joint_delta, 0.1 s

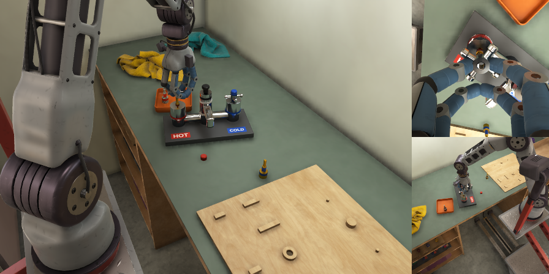R joints -42 24 110 0 47 23, 666 334 145, -1 -1 -100, 94 33 -1, 15, tips 18 -14 146, 18 17 146, -18 4 141, -18 -5 142. Torso joints 393. Base. Camera 348 -484 690, 34 69 -64, 90 -44 -1

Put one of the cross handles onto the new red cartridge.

R500500503501496499485t500525487i500463479m500477486r500523486 B500500500
